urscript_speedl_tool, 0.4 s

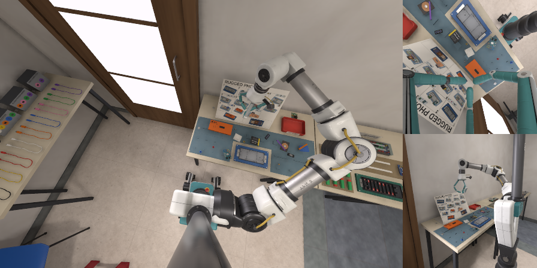R 238 650 375, -2 100 1, -100 -2 -8, 16, tips 0 -15 167, 12 7 167, -12 7 167. Base. Camera 949, 0 93 36, 100 0 0

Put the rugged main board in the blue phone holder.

speedl(in_tool([0.071, 0.033, 0.115, -0.05, -0.05, -1.26]), a=5)
rq_move(225)
set_thumb([0.000, 0.000, 0.000])
set_index([0.000, 0.000, 0.000])
set_middle([0.000, 0.000, 0.000])
set_base([0.000, 0.000, 0.000])
